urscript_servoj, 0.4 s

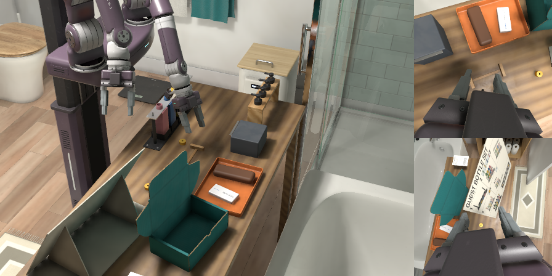R joints 28 -4 20 136 -84 22 123, 312 -399 1191, 17 -52 -84, -95 -30 0, 69. L joints -42 17 92 39 129 -8 -119, 431 -91 958, 40 -23 -89, -50 -87 0, 51. Torso joints 876. Base. Camera 1095 -1588 2145, -30 74 -60, 93 38 0
servoj([0.4872, -0.0625, 0.3492, 2.3679, -1.4609, 0.3839, 2.1488]) # right
rq_move(68) # right
servoj([-0.7263, 0.2916, 1.6059, 0.6787, 2.2512, -0.1393, -2.0783]) # left
rq_move(116) # left
set_torso([0.876])
set_base([0.000, 0.000, 0.0000])

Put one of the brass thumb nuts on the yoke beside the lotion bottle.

servoj([0.5189, -0.0649, 0.3562, 2.3647, -1.4835, 0.3644, 2.1457]) # right
servoj([-0.7427, 0.2936, 1.6076, 0.6669, 2.2532, -0.1556, -2.0694]) # left
set_base([-0.012, -0.024, -0.0016])
